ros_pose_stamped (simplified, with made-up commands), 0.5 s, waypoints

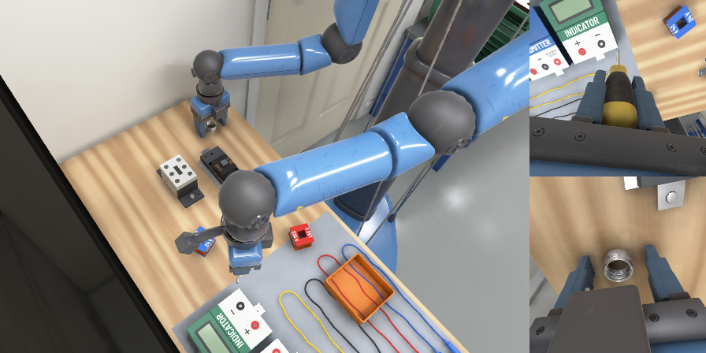R 301 -433 14, 0 0 -100, 97 -26 0, 63. L 631 -92 227, 0 0 -100, -73 -68 0, 30. Base. Camera 849 37 911, -48 -24 -85, -57 81 9
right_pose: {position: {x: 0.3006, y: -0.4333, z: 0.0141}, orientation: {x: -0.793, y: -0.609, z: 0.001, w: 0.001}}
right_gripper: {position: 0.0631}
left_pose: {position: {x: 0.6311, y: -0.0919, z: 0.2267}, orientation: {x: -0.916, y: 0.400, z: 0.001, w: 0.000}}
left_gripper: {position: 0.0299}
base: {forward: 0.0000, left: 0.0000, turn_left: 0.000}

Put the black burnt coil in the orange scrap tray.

right_pose: {position: {x: 0.3025, y: -0.4301, z: 0.0360}, orientation: {x: -0.793, y: -0.609, z: 0.000, w: 0.001}}
left_pose: {position: {x: 0.6310, y: -0.0918, z: 0.2270}, orientation: {x: -0.916, y: 0.400, z: 0.001, w: 0.000}}
left_gripper: {position: 0.0004}
base: {forward: 0.0001, left: 0.0002, turn_left: 0.000}
